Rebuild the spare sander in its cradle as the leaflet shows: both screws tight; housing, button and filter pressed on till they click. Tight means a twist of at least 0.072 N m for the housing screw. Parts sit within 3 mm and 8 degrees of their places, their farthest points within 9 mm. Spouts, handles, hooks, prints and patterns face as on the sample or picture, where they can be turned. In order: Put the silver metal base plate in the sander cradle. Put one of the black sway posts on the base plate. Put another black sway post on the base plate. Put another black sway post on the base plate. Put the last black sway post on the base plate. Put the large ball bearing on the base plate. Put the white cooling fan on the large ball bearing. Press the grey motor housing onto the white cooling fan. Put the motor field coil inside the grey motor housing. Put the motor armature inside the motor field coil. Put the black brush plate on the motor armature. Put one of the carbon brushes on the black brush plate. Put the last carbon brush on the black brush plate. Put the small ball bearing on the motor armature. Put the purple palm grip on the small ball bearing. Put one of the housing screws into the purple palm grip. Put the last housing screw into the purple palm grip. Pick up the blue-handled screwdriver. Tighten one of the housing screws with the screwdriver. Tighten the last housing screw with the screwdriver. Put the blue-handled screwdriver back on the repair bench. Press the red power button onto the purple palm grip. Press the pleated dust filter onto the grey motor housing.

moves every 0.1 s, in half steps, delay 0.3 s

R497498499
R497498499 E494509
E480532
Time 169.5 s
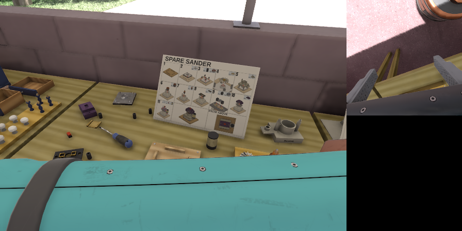C537 R564591267500600500409500541110

E460566
E439601
E421629
E411645
E410647
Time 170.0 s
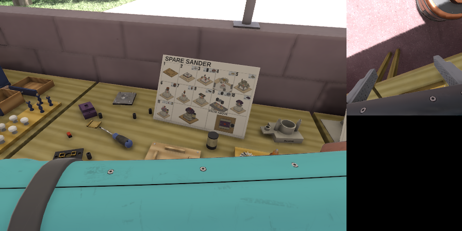C537 R564591267500600500409500541110

E418634
E434608
E457570
hold
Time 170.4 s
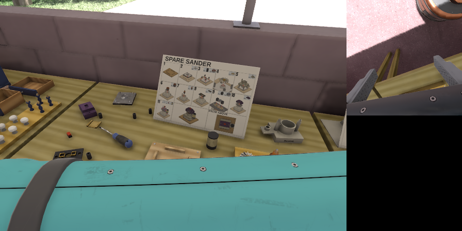C537 R564591267500600500409500541110

hold
hold
hold
hold
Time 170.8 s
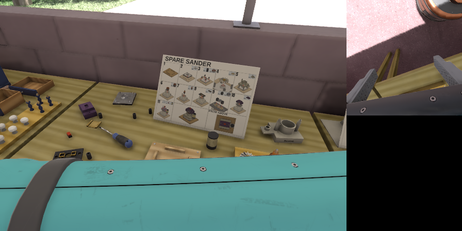C537 R564591267500600500409500541110

hold
R490498511500500500460
R480498529500500500460
R461498559500500500460
R444496591500498500468
